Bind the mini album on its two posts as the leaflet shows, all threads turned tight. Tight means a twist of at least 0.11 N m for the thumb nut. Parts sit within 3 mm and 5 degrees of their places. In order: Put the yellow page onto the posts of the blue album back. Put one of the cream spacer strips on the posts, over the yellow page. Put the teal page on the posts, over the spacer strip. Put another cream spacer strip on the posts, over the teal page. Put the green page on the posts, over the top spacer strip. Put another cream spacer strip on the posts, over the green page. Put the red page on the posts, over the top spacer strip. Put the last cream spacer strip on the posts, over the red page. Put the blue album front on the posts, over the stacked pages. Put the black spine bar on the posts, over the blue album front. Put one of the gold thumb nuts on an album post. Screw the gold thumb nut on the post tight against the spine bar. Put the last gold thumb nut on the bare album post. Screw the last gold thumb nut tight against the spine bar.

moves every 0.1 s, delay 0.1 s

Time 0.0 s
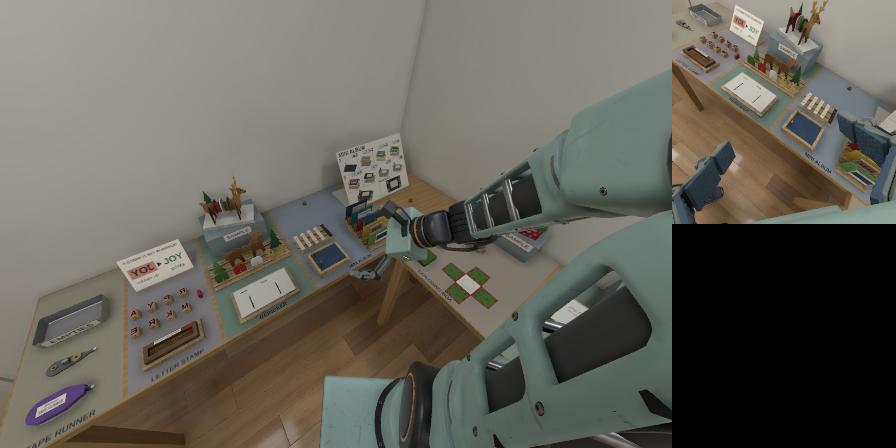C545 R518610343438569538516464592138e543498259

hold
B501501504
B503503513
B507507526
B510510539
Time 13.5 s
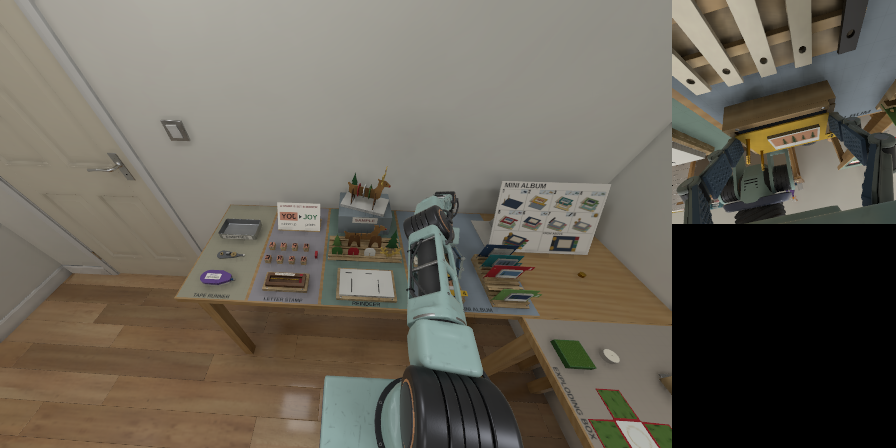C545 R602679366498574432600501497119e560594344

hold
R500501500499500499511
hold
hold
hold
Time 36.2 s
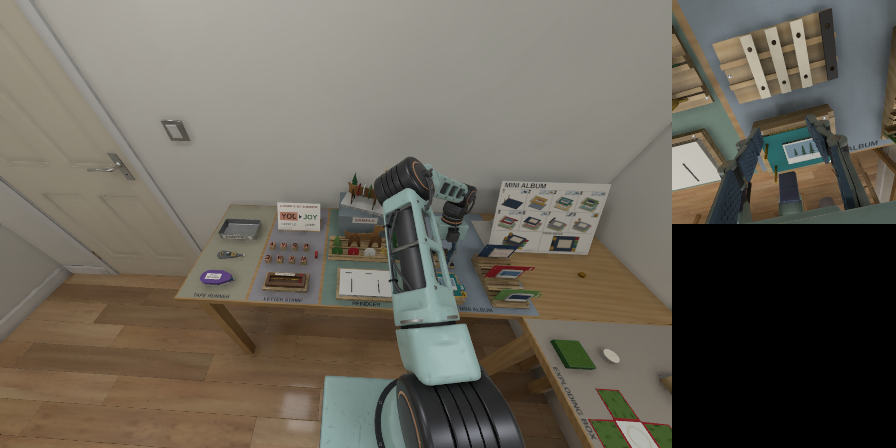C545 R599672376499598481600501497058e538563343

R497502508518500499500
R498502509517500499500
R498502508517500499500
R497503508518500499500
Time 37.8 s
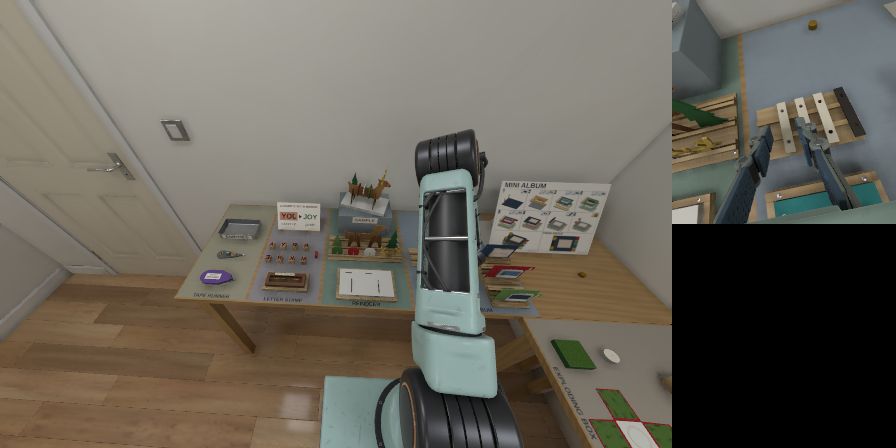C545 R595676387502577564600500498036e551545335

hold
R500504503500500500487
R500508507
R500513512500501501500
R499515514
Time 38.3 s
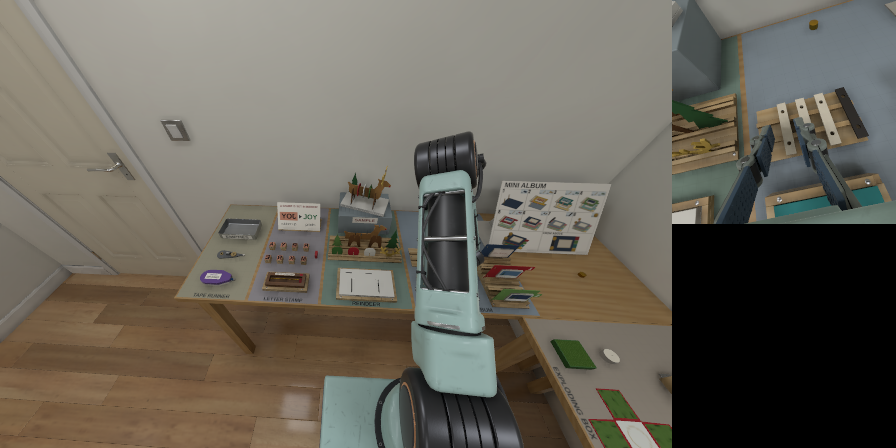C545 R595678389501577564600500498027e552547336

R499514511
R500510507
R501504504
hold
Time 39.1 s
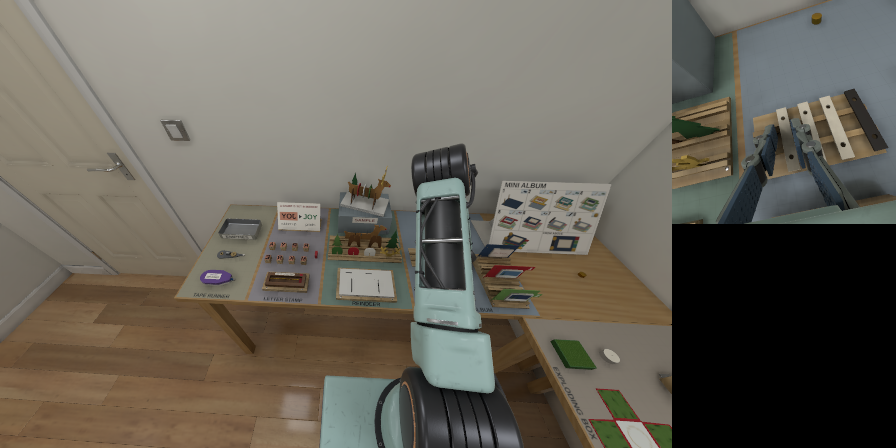C545 R595684394501577564600501497021e552553338

hold
hold
hold
R500499500
R500494499
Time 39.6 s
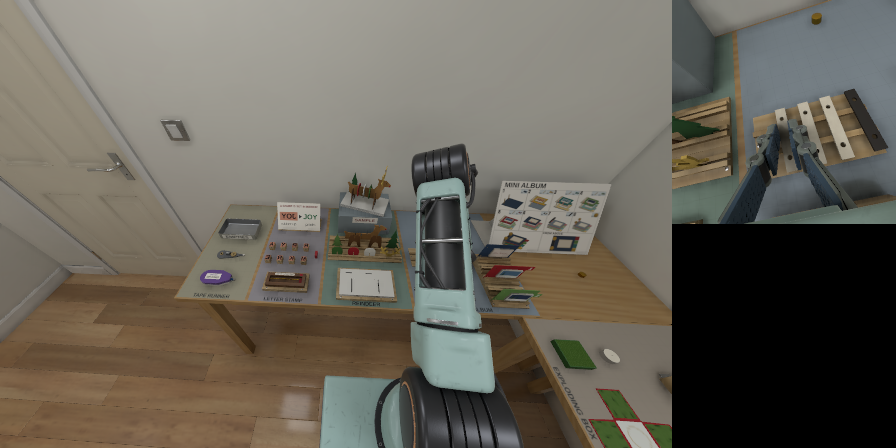C545 R595684394501577564600501497015e552553338

R501487498
R500476494
R499467487
R497466473
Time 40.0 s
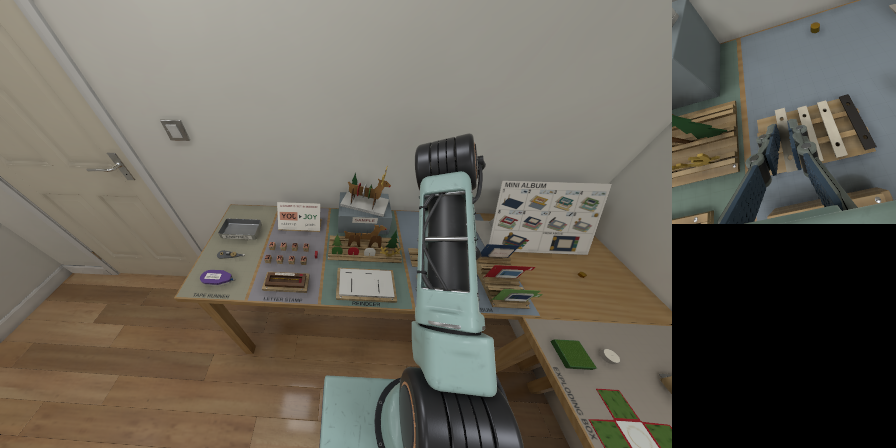C545 R595678392501577564600501497015e552548336

R496471459
R495482451e498478486
R494492448
R494499451
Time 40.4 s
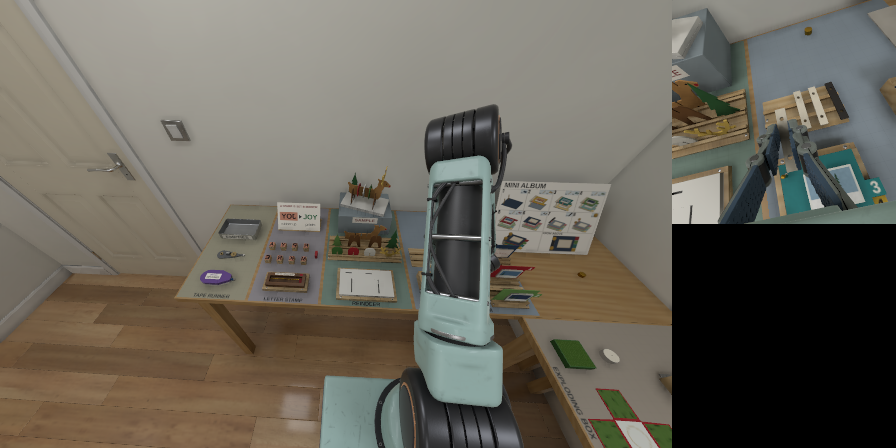C545 R593665374502577564600500497015e551534328

R496503459
R497504470
R498503482
R499501492
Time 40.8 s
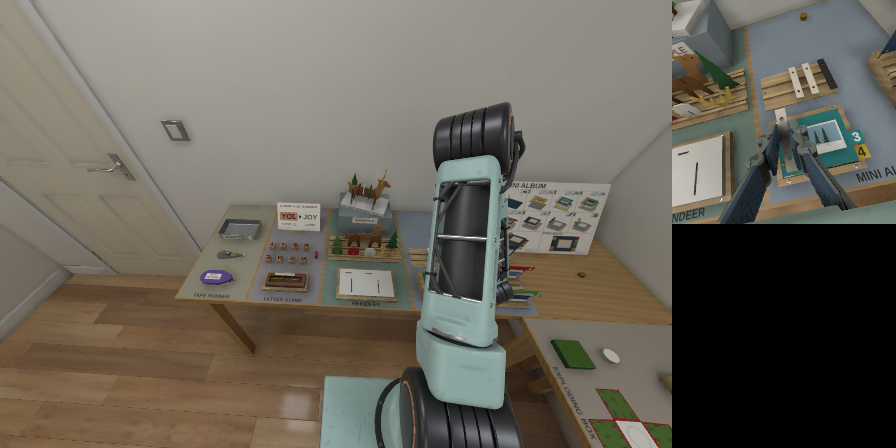C545 R591666358501577564600501497015e554533327

hold
R501500500499500499500
hold
R500500500500500500500
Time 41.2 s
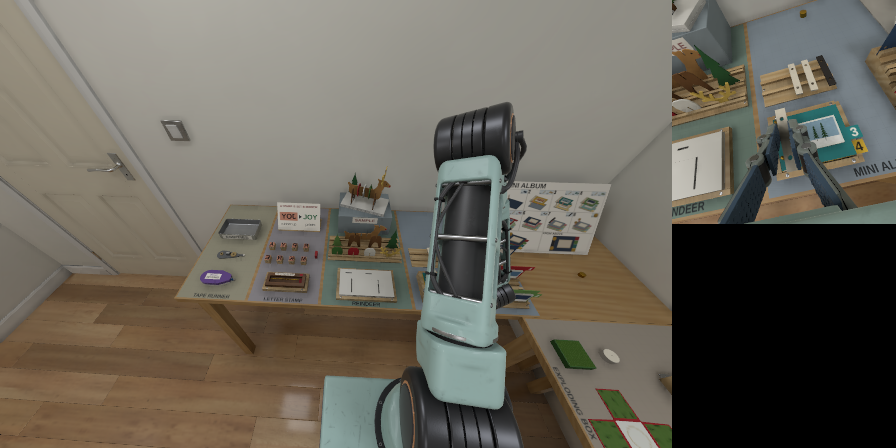C545 R592666356502577564600500497015e554533327

hold
hold
R498501500
R496501501
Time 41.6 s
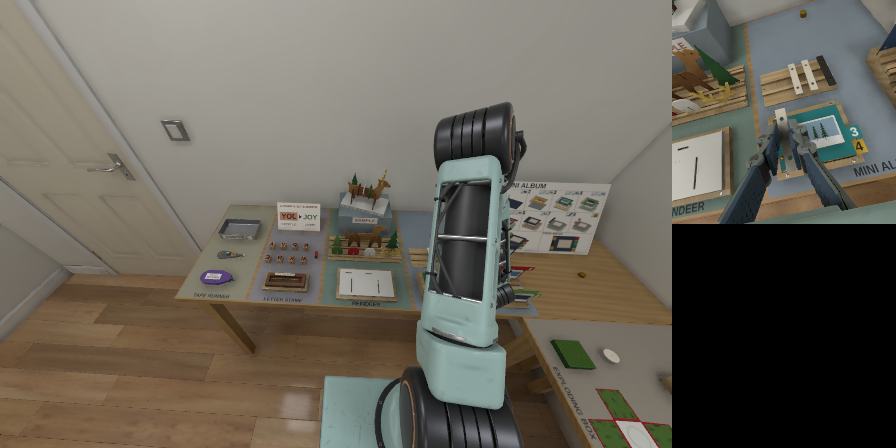C545 R592666357502577564600500497015e554533327

R494501502500500499500
R494501502
R495501502500501499500
R496501502
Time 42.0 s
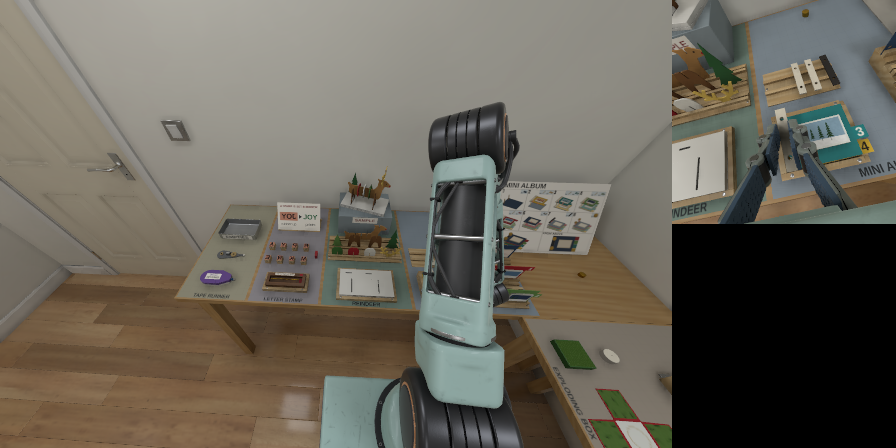C545 R589666357503577564600499497015e552534327

R497502501
R498504500
R500505500
R501505501
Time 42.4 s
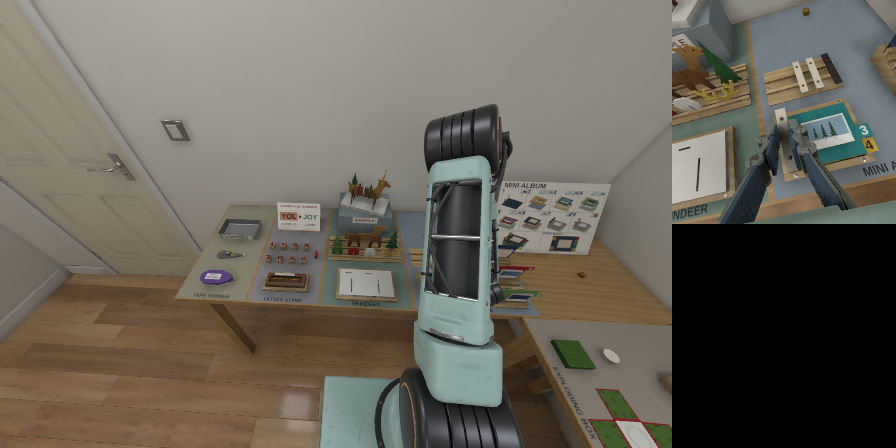C545 R588668357503577564600499496015e551534328

R500505500
R500505500
R500505500
R500506500
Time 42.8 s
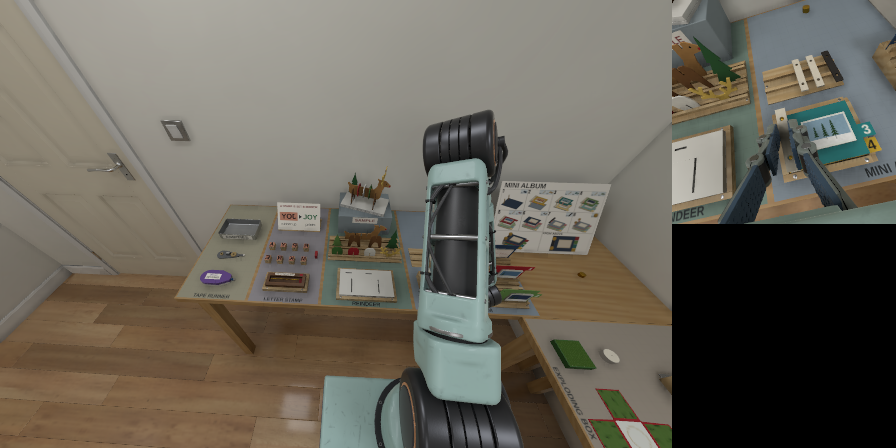C545 R588670358503577564600499496015e551537330

R500506499
R500505500
R500505500
R500505500
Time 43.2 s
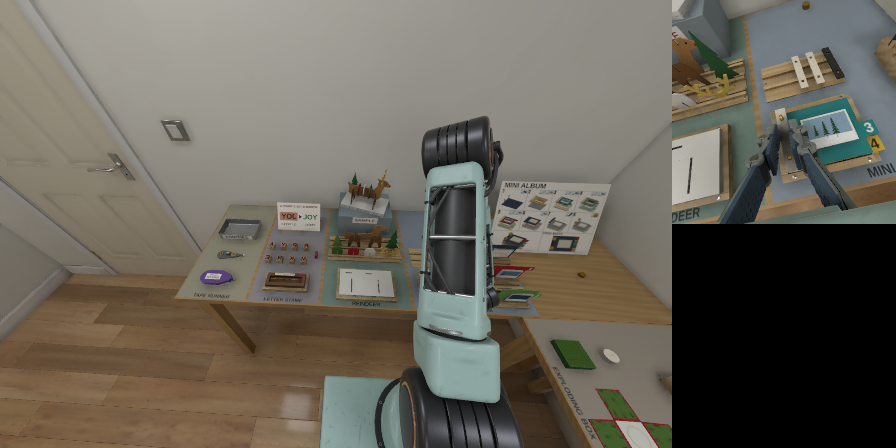C545 R588672358503577564600499496015e552539331

R500505500
R500505500
R500505500
R500505500
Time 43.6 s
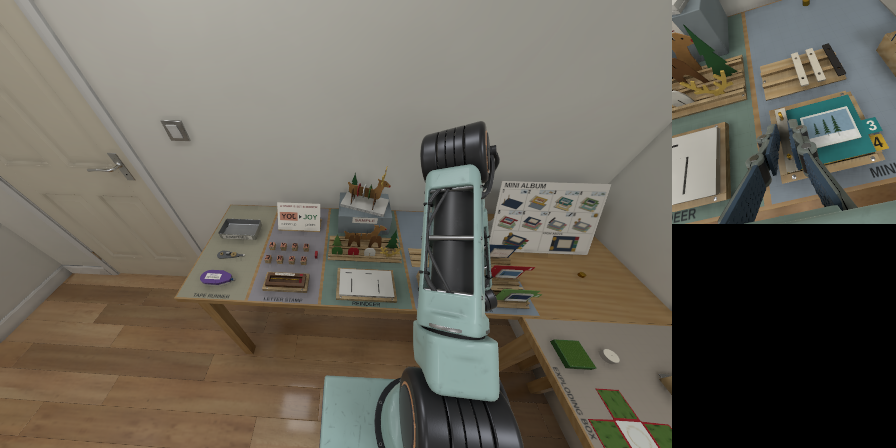C545 R588675357503577564600499496015e552542333

R500504500
R500502500
hold
hold
R500501500500500500510
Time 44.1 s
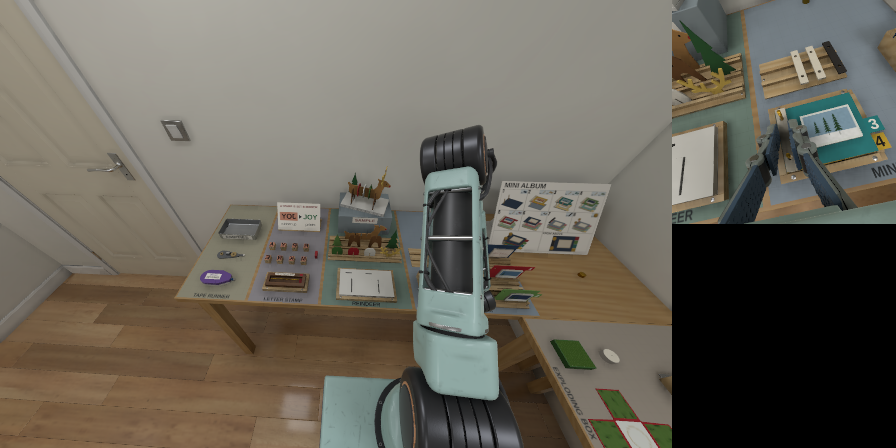C545 R588676358503577564600499496015e553543334

R500500500500500500506
hold
hold
R500497500
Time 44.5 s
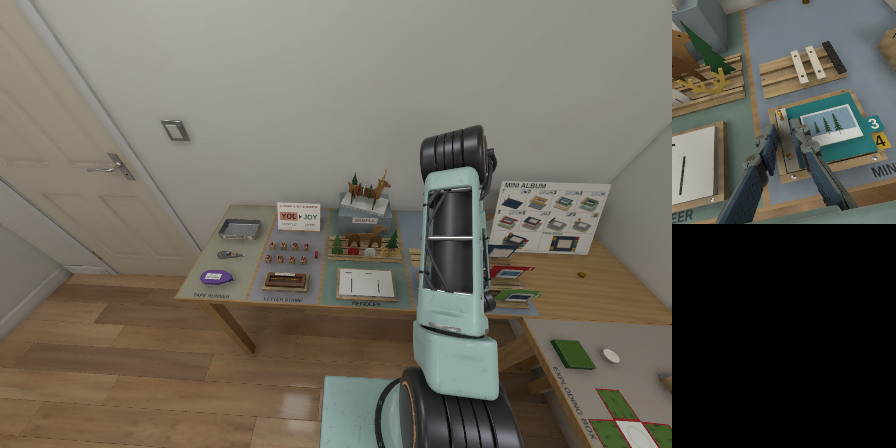C545 R588676357503577564600499496021e553543334

R500491498
R504482494500500500540e498485491
R511473490501500500540e503477485
R523474487502500500540e516481483
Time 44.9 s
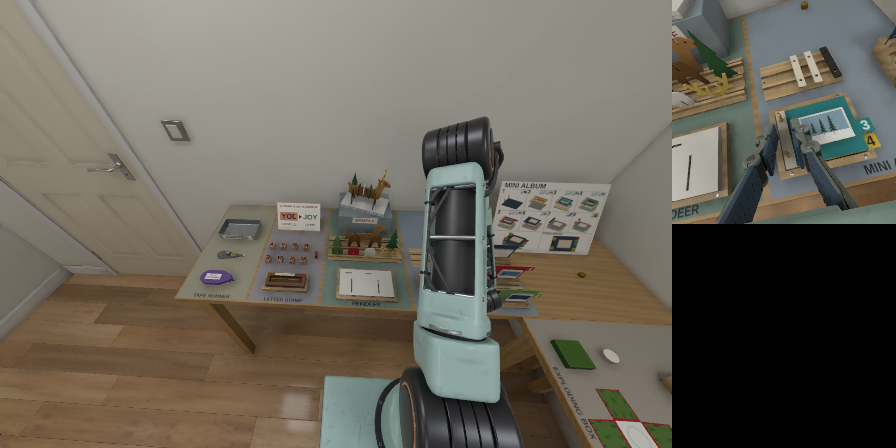C545 R589672356503577564600499496021e552540331

R538484485503500500540e530495489
R548492485503499500540e539506493
R550495485503499500540e541511493
R549495484504500500540e539512493
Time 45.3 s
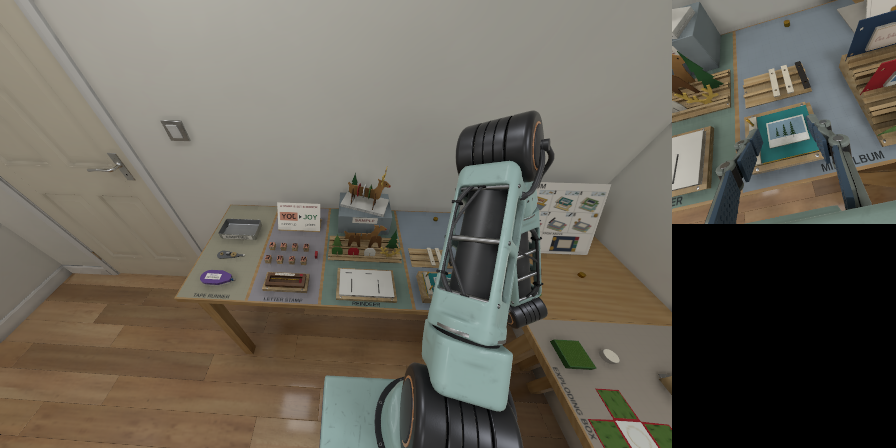C545 R606664350503574567600499497075e563536326

R549496483504500500540e538514492
R549497484504500500540e537515490
R549499485504500500528e536517490
R550500484503500499500
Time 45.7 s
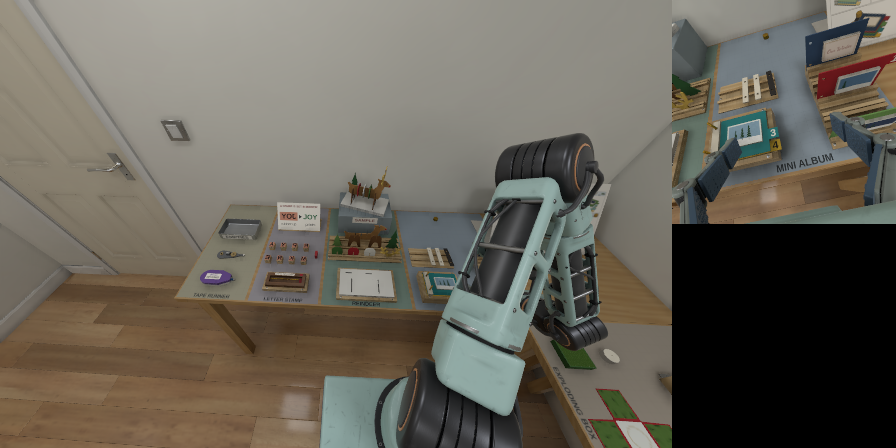C545 R628662343502570571600500497131e581542323

R549502484503500499500
R548503485504500500500
R544504486504500500500e531522484
R536503489e523519488
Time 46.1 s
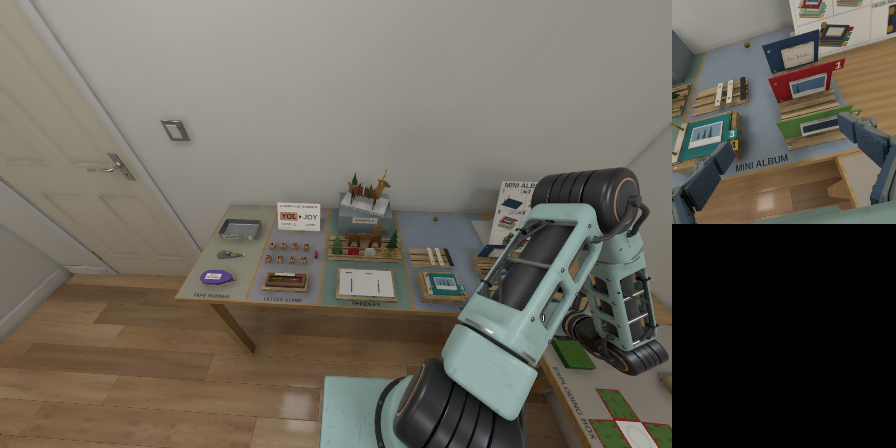C545 R647663338501567574600500498138e597550316

R524502493502501499500
R512501496
hold
R501500500
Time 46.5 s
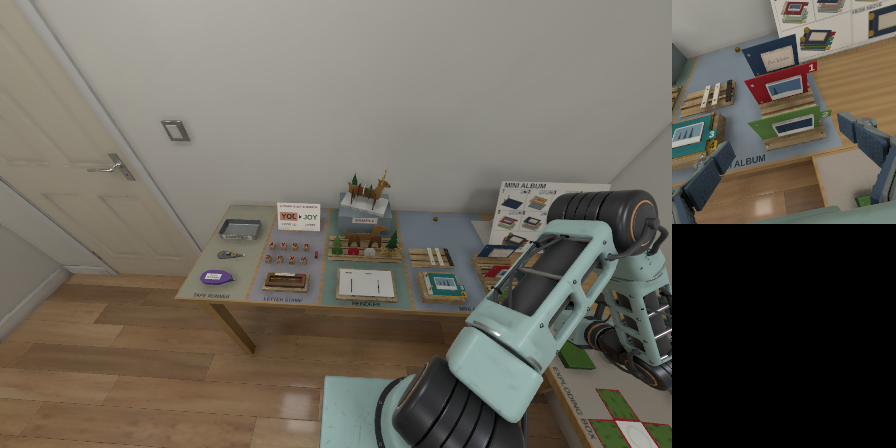C545 R658664334501564577600500498138e604556312

hold
hold
R500503504
R501507509
R501514516
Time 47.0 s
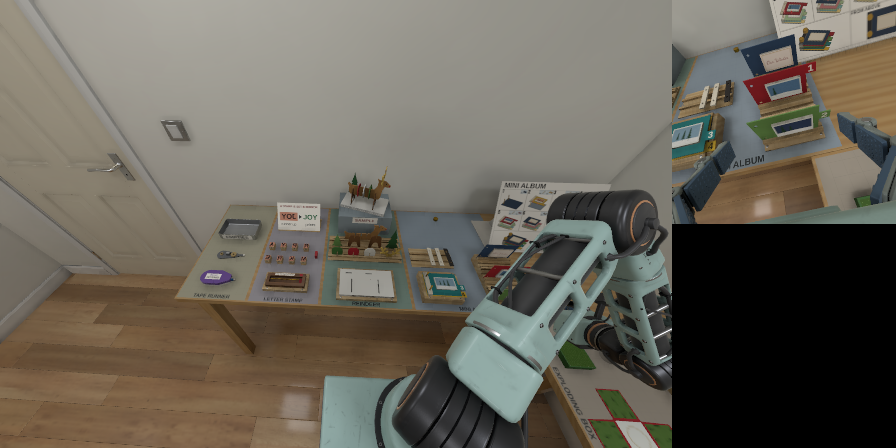C545 R659664335502564577600500498138e604557312

R501517520499501501500
R501514518
R501510512
R500505506
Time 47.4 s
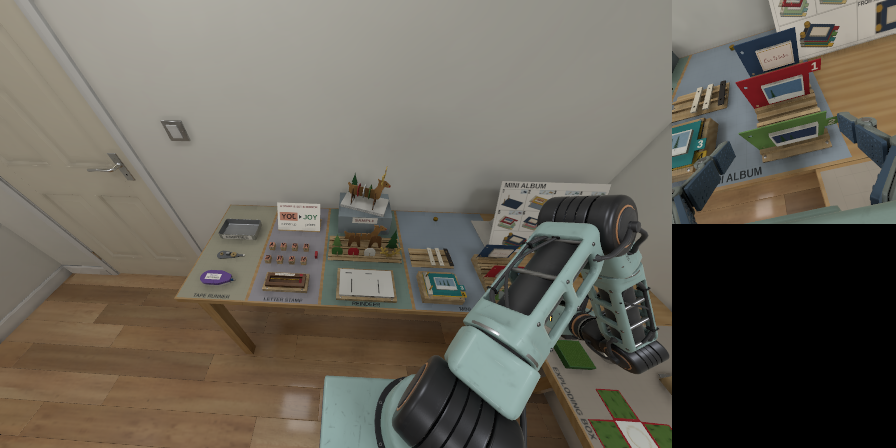C545 R659671342502565576600501497138e604561315

hold
hold
R500500499500500499474
hold
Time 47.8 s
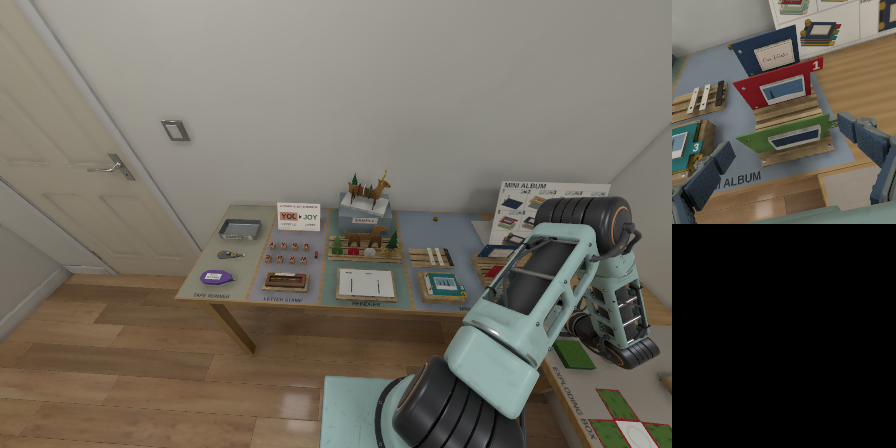C545 R659672344502565576600501497138e604562315

hold
hold
hold
hold
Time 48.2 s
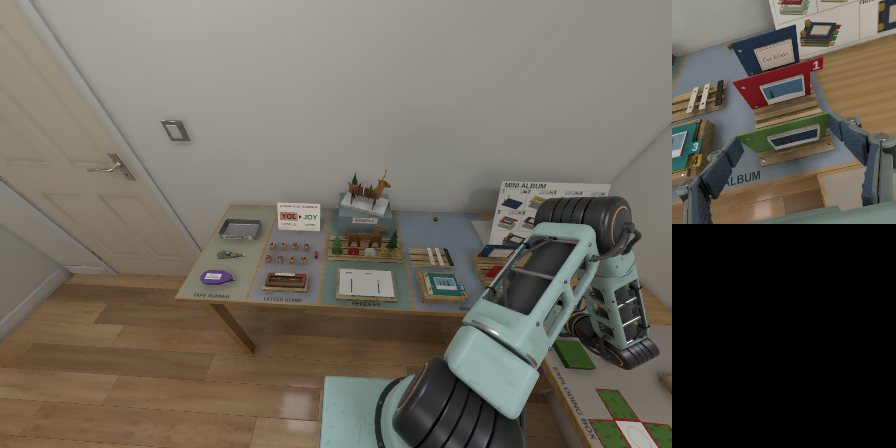C545 R659672344502565576600500497119e604561315

R500499501500500500492
R500494501e497498502
R500487501e494492502
R496476502498500501500e487480503
R491465503495500501500e477468506
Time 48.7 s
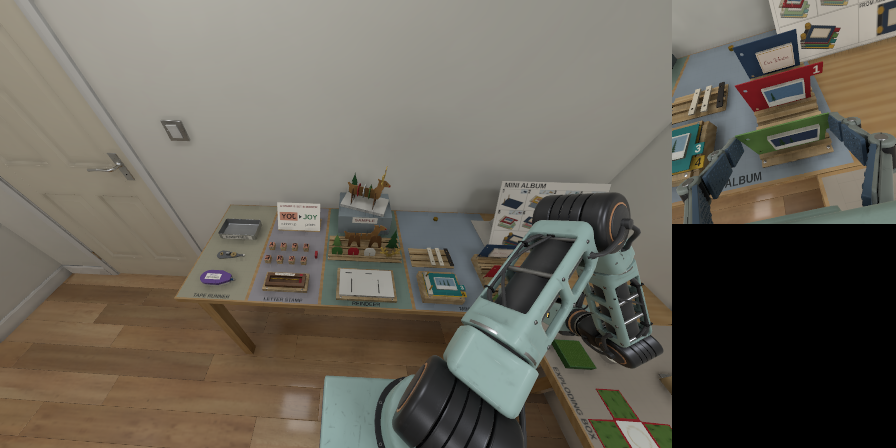C545 R659669344502565576600500497119e603559316

R485458506490500500500e463458510
R480458509486500501500e453457511
R478470510483500502500e452468512
R478485509482499502500e456481514
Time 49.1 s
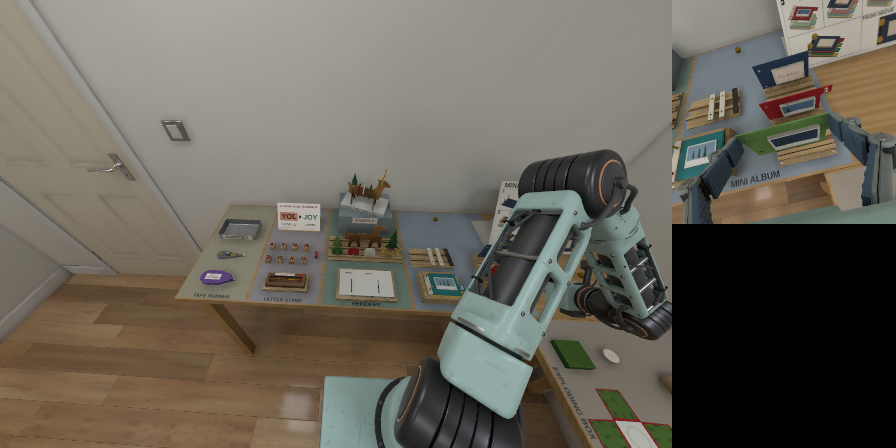C545 R653652346502575566600500496119e588543319

R480497509481499501500e462493517
R481503509481500501500e464500519
R481505508481500501500e466507519
R481505507481500501500
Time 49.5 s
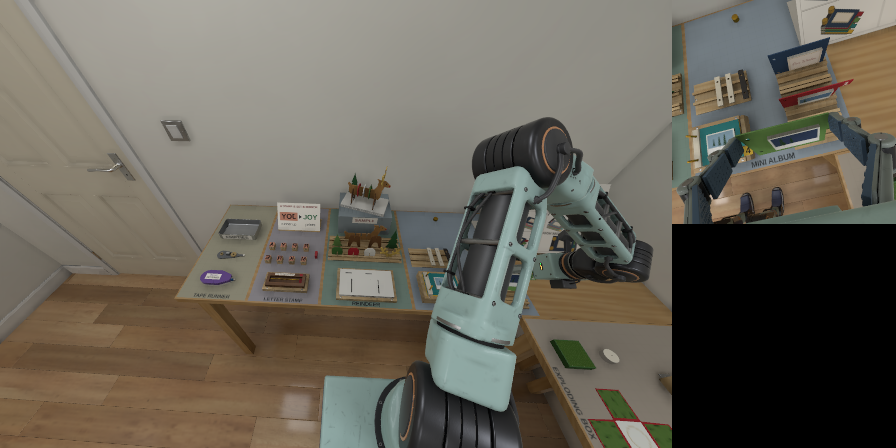C545 R644649350501590543600501497119e570538326

R481504508481500501500
R481505508481500501500
R481505508481500501500
R480506508481500501500
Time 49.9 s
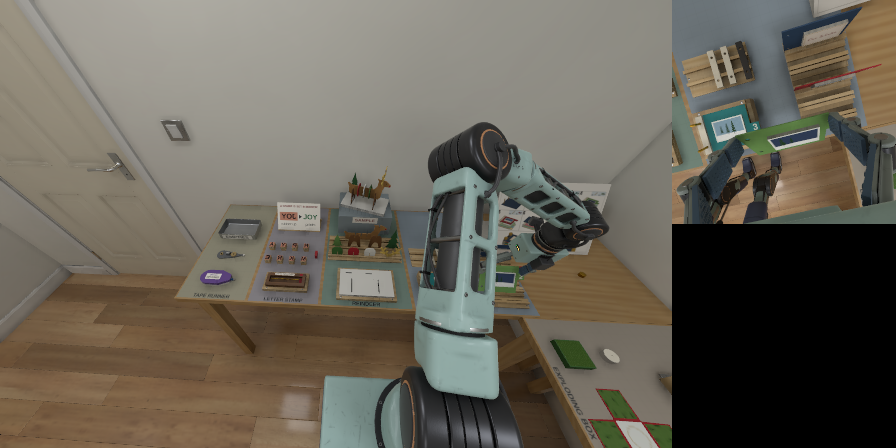C545 R637650352500598519600500496119e557544333

R479507508481500501500
R478509509481500501500e483531515
R476512509481500501500e486536515
R474514510481500502500
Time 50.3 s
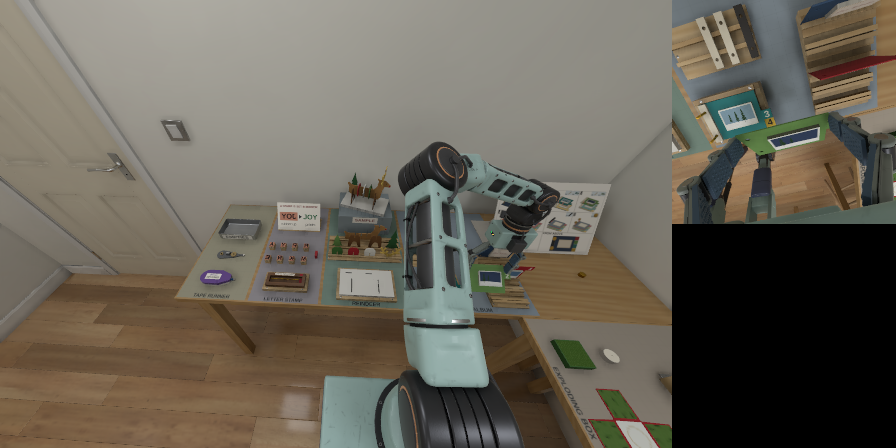C545 R628653356500599490600500496119e548556340

R473516511481500502500
R473517511482500501500
R472517511482500501500
R473516512482500502500
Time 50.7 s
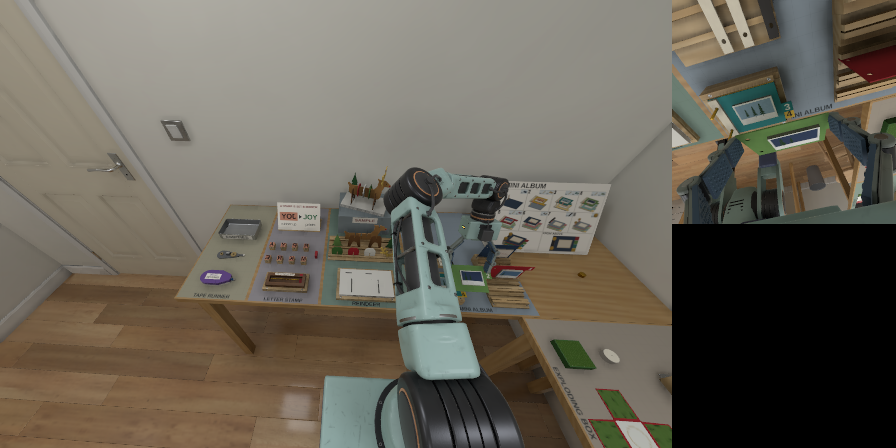C545 R615660361499591458600499496119e544572345

R475515511484500502500
R480513508487500502500
R485509505490500501500
R492505503494501501500
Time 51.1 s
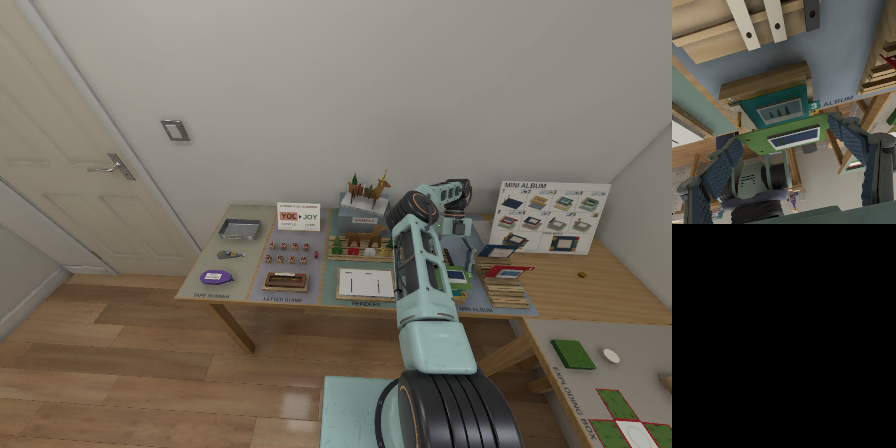C545 R604666365498578437600500497119e550588346

R496502502
hold
R500500500
hold
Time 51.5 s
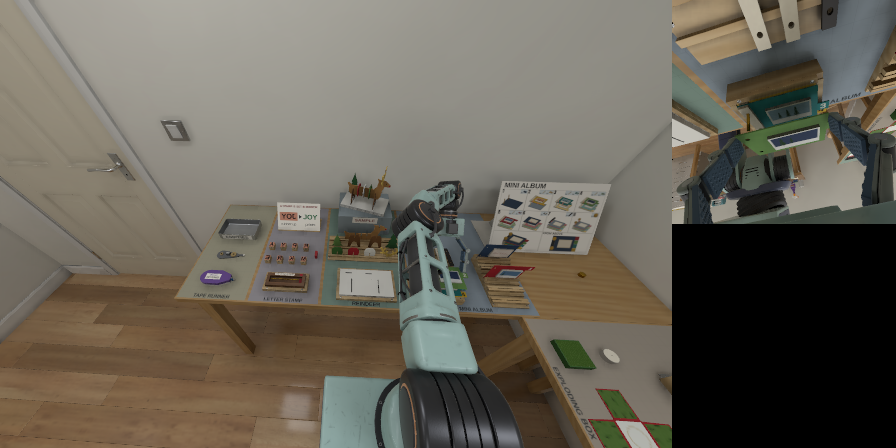C545 R601668366497574433600500496119e553592345

hold
R500501500
R501503500501500500500
R501504499502500500500
R501504499
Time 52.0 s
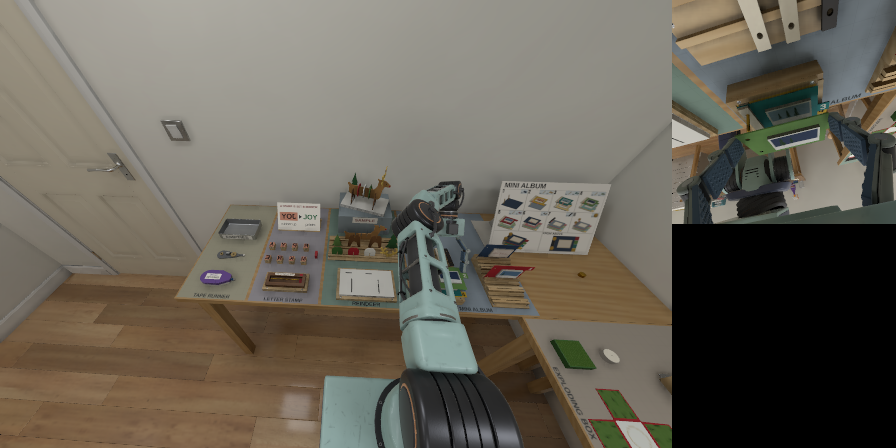C545 R602668366497574433600500496119e553592345

R500504500
R500505500
R500505500
R500505500
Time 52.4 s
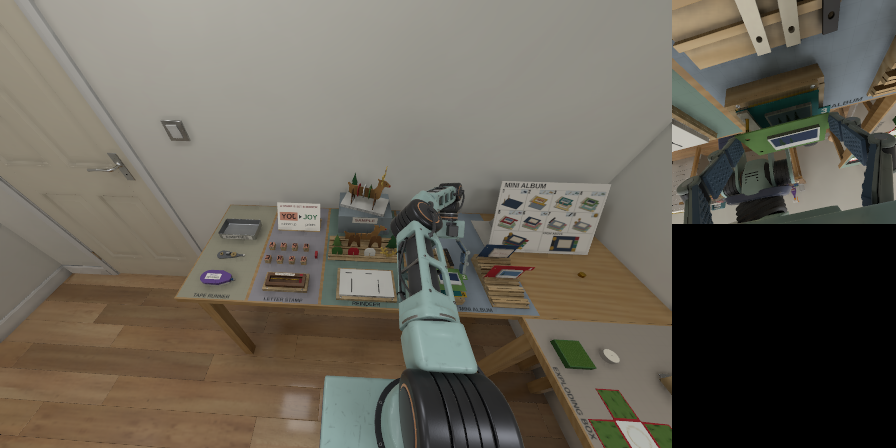C545 R602670366497575434600500496119e552592345

R500506500
R500506500
R500505500
R500505500
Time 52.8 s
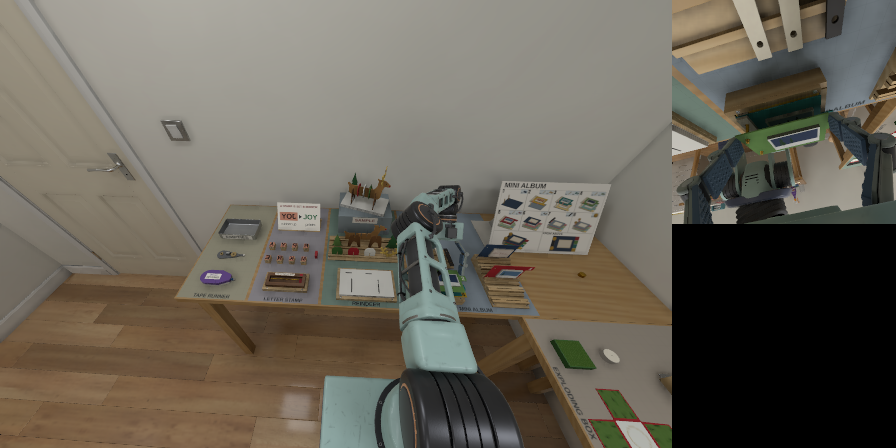C545 R602673366497575434600500496119e553593345

R500506500501500500500
R500506500
R500505500
R500505500
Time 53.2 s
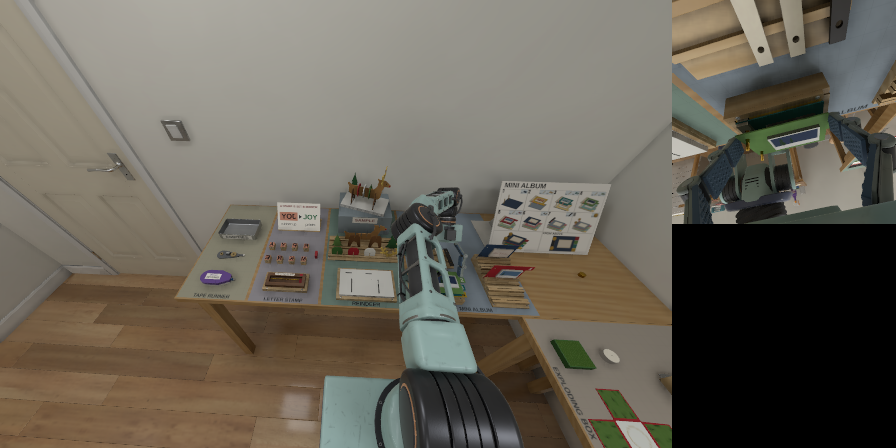C545 R602675366497576435600500496119e553594345

R500505500
R500505500
hold
hold
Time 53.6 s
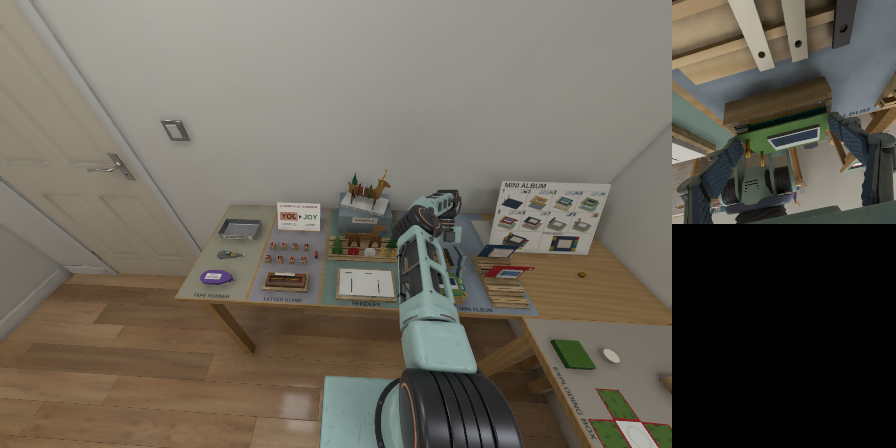C545 R602677366497576435600500496119e554596345

hold
R500500500500500500511
hold
hold
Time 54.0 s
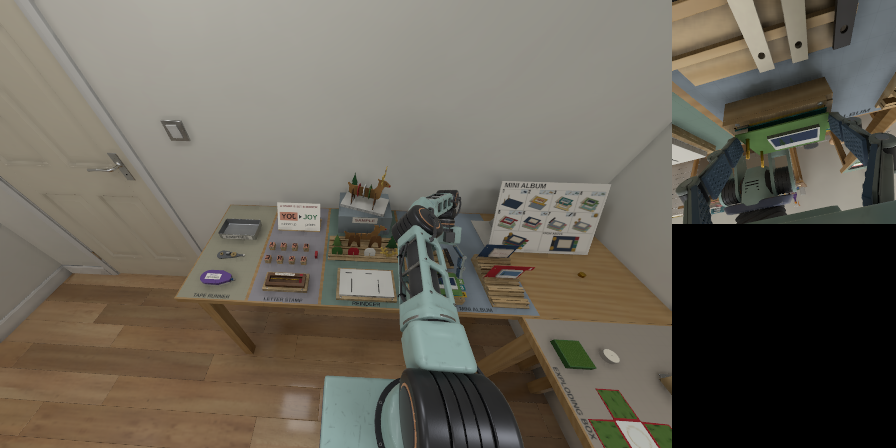C545 R602678366497576435600500496120e554596345

hold
R500496501
R500490503
R501482506502500500500
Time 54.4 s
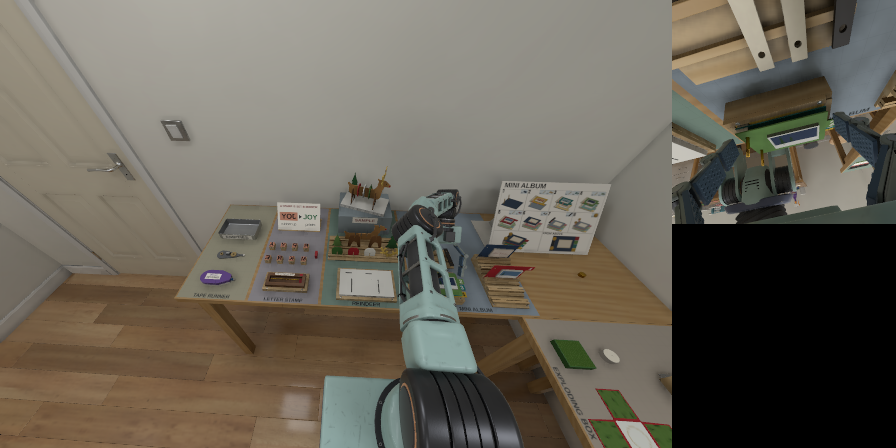C545 R602677366497576435600500496130e554596345

R501475509506500500500e487479502
R501478510512500499500
R500491510516500499500
R500500509518500499460
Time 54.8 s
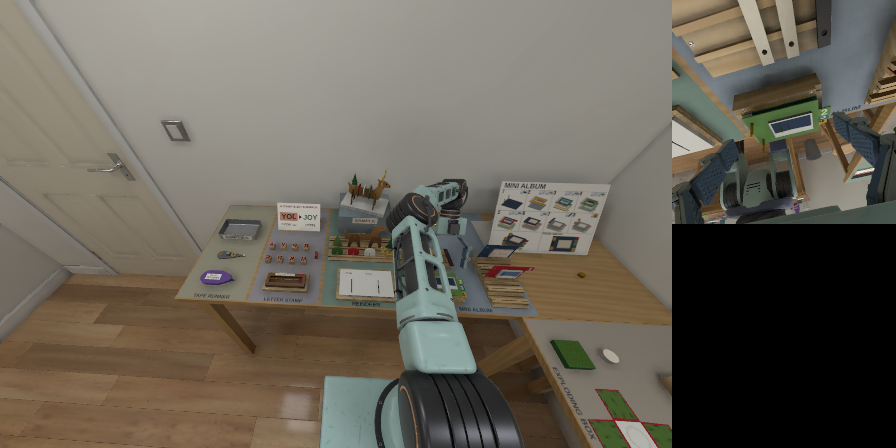C545 R602668370497584445600500496130e549587346

R501503509519499499460
R501502509519499498460
R501502509519500498460
R501502509518500499460
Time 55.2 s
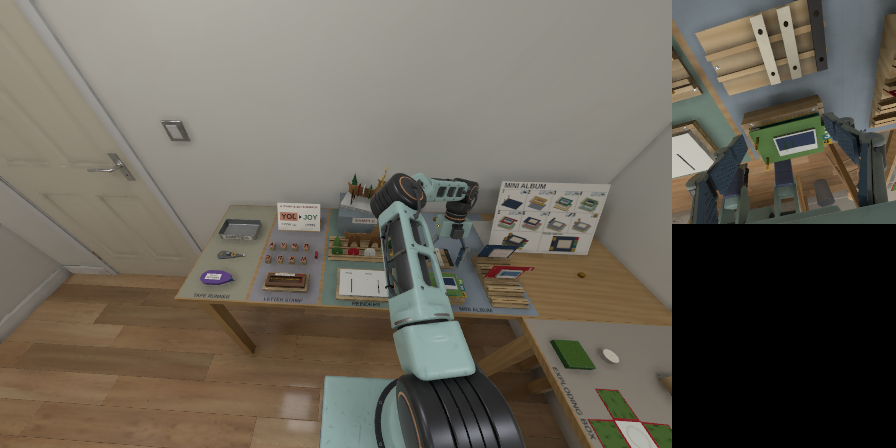C545 R602669374499596471600501497102e538574345

R501502510519500499460
R501502510519500499460e491477493
R500502509519500499470
R501503509519500499500
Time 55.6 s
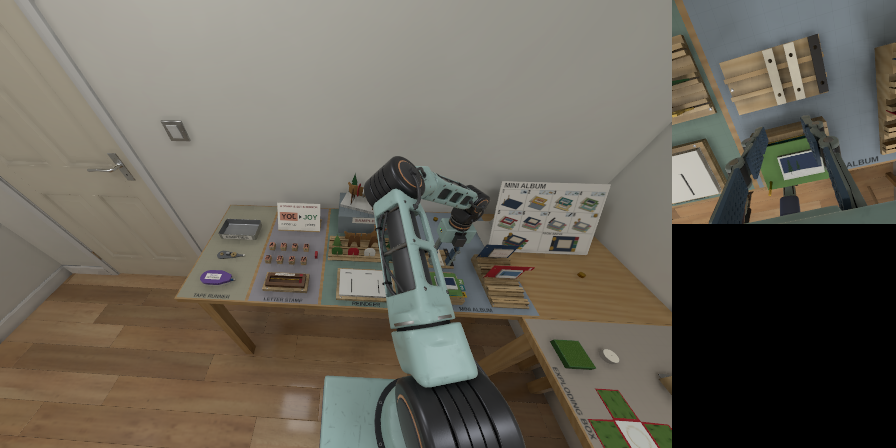C545 R602670378499600499600501497045e533563342

R501504509519500499500
R501505508519500499500
R501505509519500499500e511485494
R501505509518500499500e512492497
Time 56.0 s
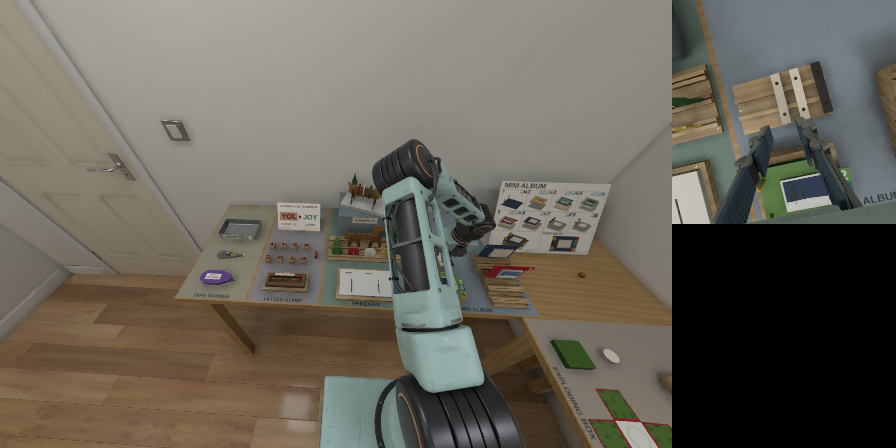C545 R603672381500596528600501497036e536553339

R500506509519500499500e513498499
R501506509519500499500
R501506508518500498500
R502504507514500498500
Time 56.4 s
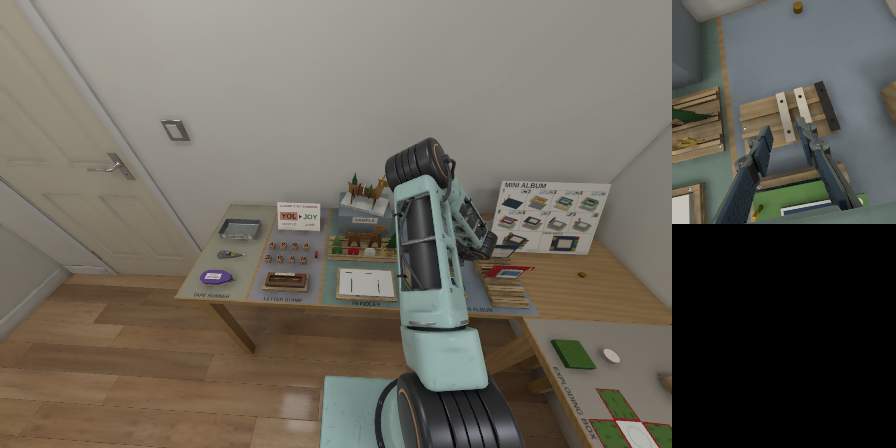C545 R603675385501584554600501497036e542552339

R501503505510500499500
R501502502506500500500
hold
hold
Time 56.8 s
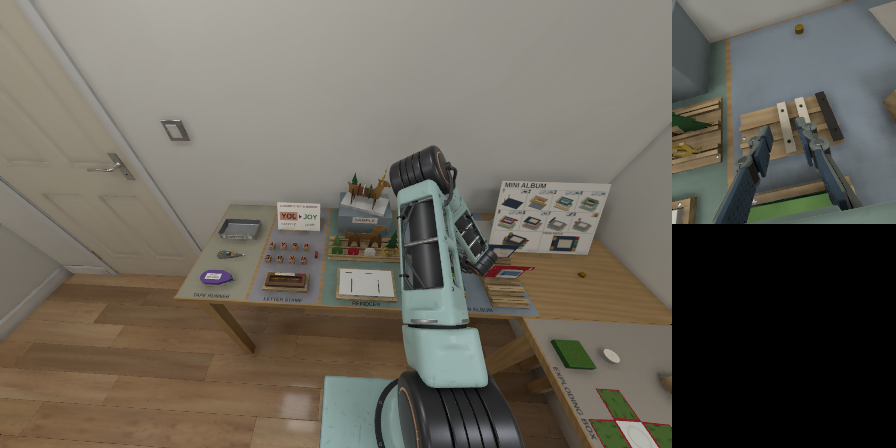C545 R603676387502577564600500497036e544556340

hold
R500504504500500500487
R500508508
R500513511
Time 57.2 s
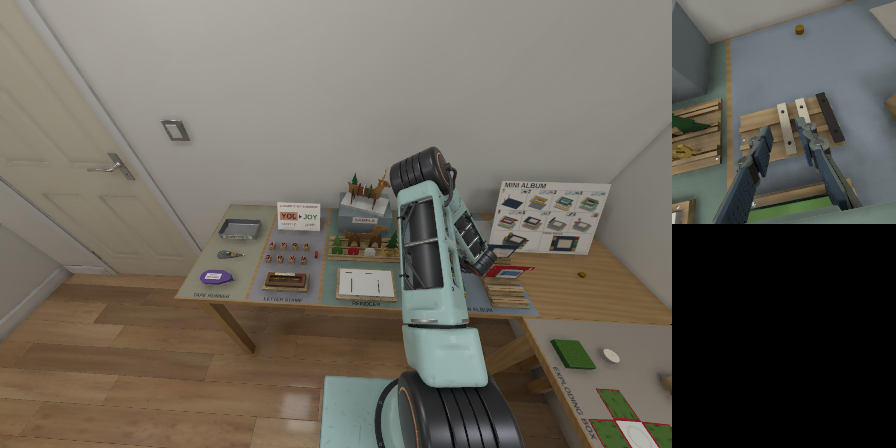C545 R603677388502576564600500497034e545556341

R500515513
R499513512
R500509508
hold
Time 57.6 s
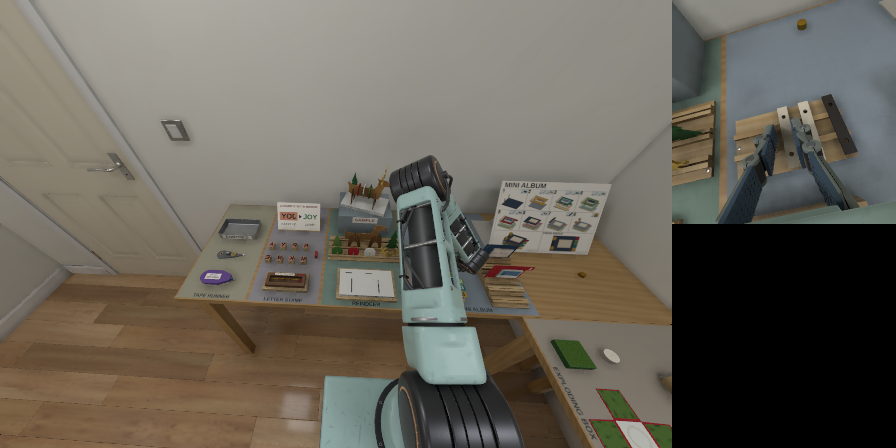C545 R603683393502577564600500497023e545562342

R500502500
R500500500500500500486
hold
hold
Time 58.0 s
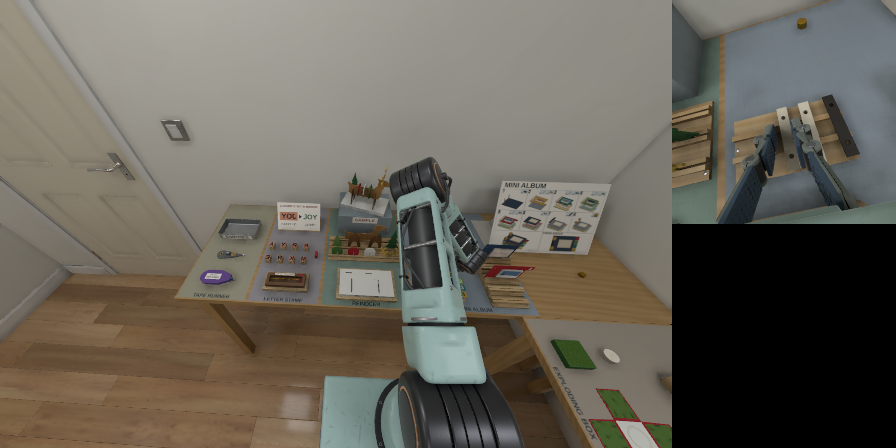C545 R603684393502577564600500497020e546563342

hold
hold
R500500500500500501494
hold
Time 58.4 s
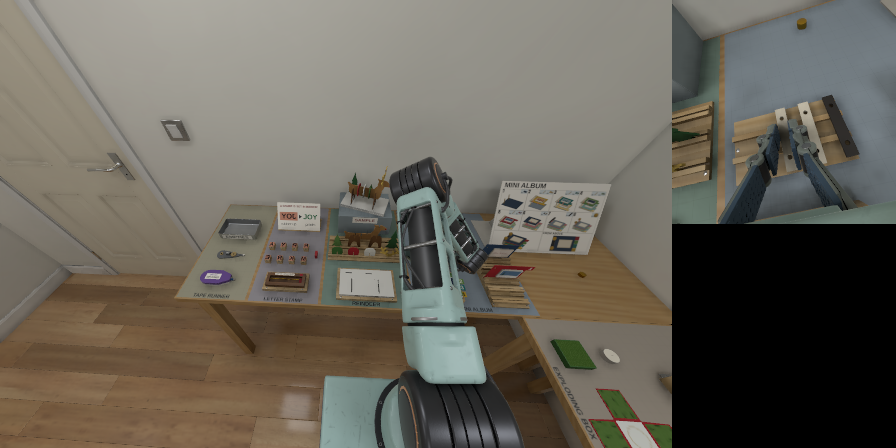C545 R603684393502577564600500497015e546563342

R501496500500500500500
R501490500e494494499
R500481497
R498473493
